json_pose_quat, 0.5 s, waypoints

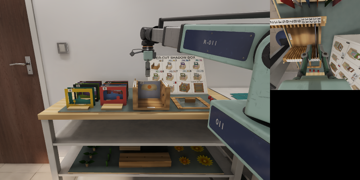R 285 -607 977, 0 0 -100, -3 -100 0, 21. Base. Camera 371 268 1108, -1 -97 -25, -100 1 -1
{"arm": {"position": [0.285, -0.607, 0.977], "rotation": [0.000, -1.000, 0.016, 0.002], "gripper": 0.021}, "base": [0.000, 0.000, 0.000]}

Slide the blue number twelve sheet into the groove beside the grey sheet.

{"arm": {"position": [0.448, -0.595, 0.969], "rotation": [0.001, -1.000, 0.017, 0.002]}}
